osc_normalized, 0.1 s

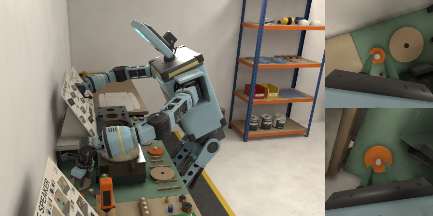R 626 -332 54, 0 1 -100, -70 71 1, 32. L 625 487 56, 23 -12 -97, -50 -86 -1, 32. Base. Camera 556 1639 835, -23 -91 -34, -97 24 3

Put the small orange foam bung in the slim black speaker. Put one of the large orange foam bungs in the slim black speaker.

[-0.005, -0.006, -0.037, 0.000, 0.000, 0.000, 0.41, 0.002, 0.003, -0.043, 0.007, 0.000, 0.000, 0.42, 0.000, 0.000, 0.000]
